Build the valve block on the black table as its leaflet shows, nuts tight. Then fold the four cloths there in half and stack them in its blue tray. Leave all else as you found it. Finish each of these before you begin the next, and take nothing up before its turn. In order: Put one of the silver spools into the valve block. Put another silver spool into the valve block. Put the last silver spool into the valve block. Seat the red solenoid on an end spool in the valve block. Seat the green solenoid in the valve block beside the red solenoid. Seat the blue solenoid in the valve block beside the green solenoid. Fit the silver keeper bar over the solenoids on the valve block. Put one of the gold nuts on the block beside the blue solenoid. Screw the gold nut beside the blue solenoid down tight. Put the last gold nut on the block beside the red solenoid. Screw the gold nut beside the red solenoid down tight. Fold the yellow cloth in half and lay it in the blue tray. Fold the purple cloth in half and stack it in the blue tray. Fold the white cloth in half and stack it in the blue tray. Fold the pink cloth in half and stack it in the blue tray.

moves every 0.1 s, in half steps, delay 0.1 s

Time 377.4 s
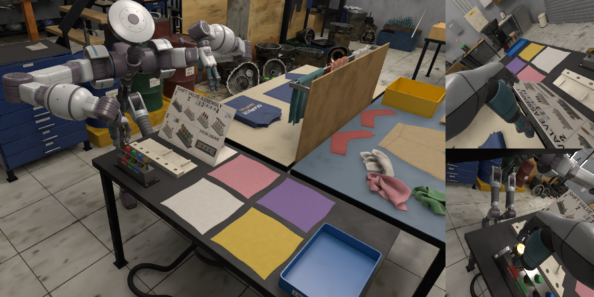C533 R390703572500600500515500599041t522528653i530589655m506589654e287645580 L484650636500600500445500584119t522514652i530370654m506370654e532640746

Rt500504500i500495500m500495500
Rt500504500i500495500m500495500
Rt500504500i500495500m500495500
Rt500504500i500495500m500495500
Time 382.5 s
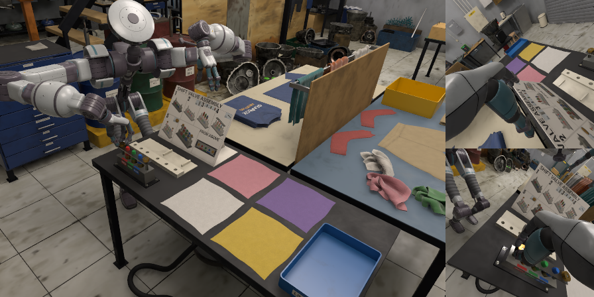C533 R389704574500600499564501577011t521542652i530568652m506580654e271647586 L483650636500600500445500584119t522514652i530370654m506370654e532640746

hold
hold
R500500500500500500500t506528489i500493497m501482493
hold
hold
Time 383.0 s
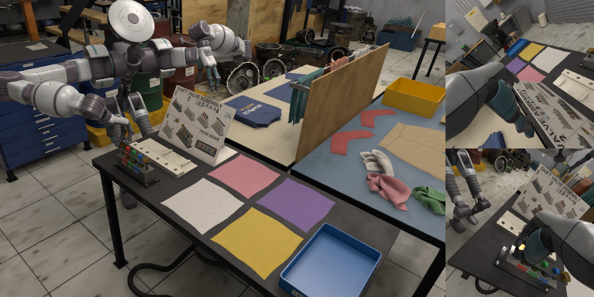C533 R389704574500600500563500578011t521542652i530568652m506580655e271647587 L484650636500600500445500584119t522514652i530370654m506370654e532640746

hold
Rt505523492i499494498m501485494
Rt502509497i500498499m500494498
Rt500499500i500501500m500500501
Rm500501500
Ri500501500
Rt501500500i500501500m500501500
Rt500498500i500503500m500502500
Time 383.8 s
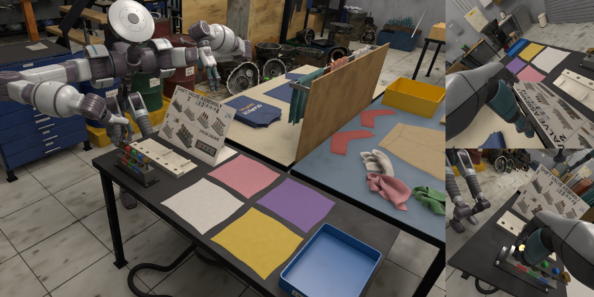C533 R389703574500600500563500577015t520540652i530569652m505582655e271647587 L484650636500600500445500584119t522514652i530370654m506370654e532640746

Rt501492500i500510501m500506500
Rt501488500i500518501m501511499
Rt501487501i499522502m501513500
Ri500513502m500507500
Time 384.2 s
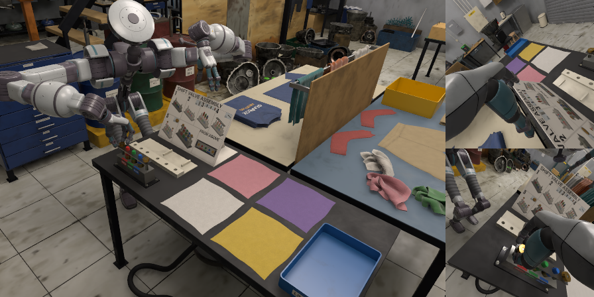C533 R389704574500600500563500577035t521531653i530583653m506590654e271647587 L484650636500600500445500584119t522514652i530370654m506370654e532640746

Ri500505501m500501500
Rt500498500m500497500
Ri500499500m500497500
hold
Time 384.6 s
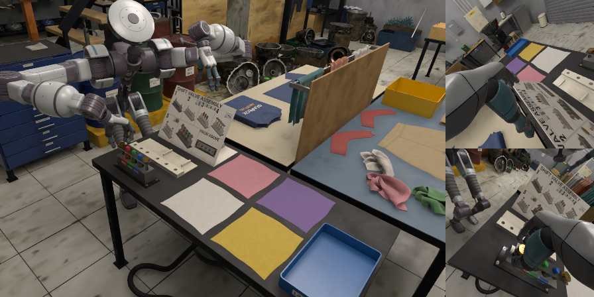C533 R389704574500600500563500577048t521525653i530592655m506593654e271647587 L484650636500600500445500584119t522514652i530370654m506370654e532640746

hold
R505496497500502500500 L496500499500504500500t500497501i500503501m500503500
R510492494500506500500 L491498495500508500500t500494501i500506501m500507500
R509484496 L481496493500514500500t500491501i500509501m500510500
R504480499 L472496488500520500500t500490500i500510500m500510500
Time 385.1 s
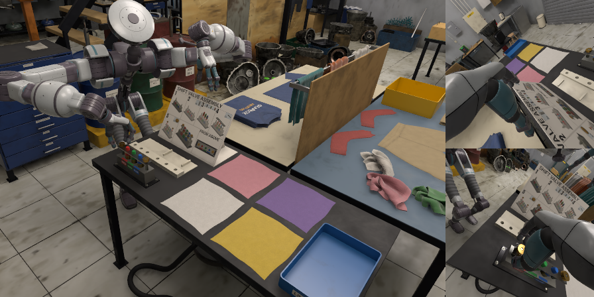C533 R390703573500600500565500576047t521524653i530592655m506592654e271647586 L483650636500600500447500585117t522511653i530374655m506373654e532640746

R500474500 L462496486500526500500t500490500i500510500m500510500
R498470499 L456496486500530500500t500490500i500510500m500511500
R500468500 L454494488499530502500t500489500i500510500m500511500
R500468500 L456494488499530502500t500489500i500510500m500511500
